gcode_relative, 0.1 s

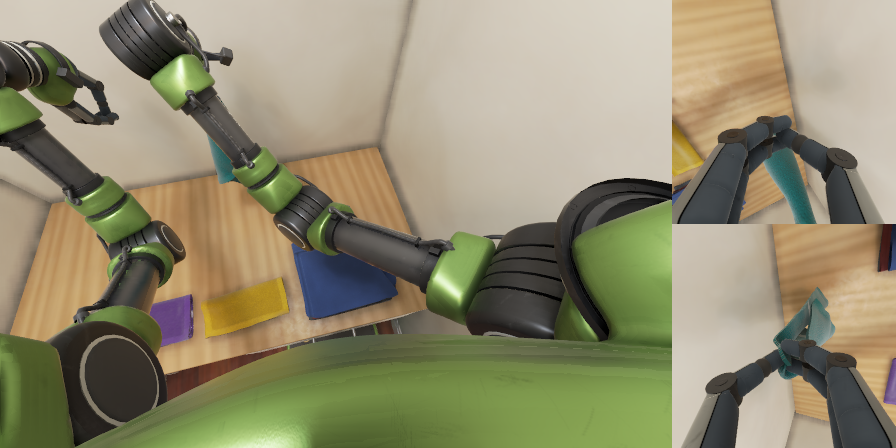R 646 162 1280, 34 2 -94, -94 2 -34, 0, tips 0 -7 142, 12 5 144, -12 7 144. L 637 383 1278, 34 2 -94, 90 -29 32, 0, tips 0 1 140, 12 -1 144, -12 0 144. Base. Head -12 64. Camera 96 -10 1652, 43 -9 -90, -21 -98 0

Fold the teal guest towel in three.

T2 G91 G1 X0.0 Y0.0 Z0.0 A0.0 B0.0 C0.0 S0.1
T2 M100 (thumb) 0.0 6.5 2.3
T2 M100 (index) 0.0 -4.3 2.3
T2 M100 (middle) 0.0 -5.3 2.2
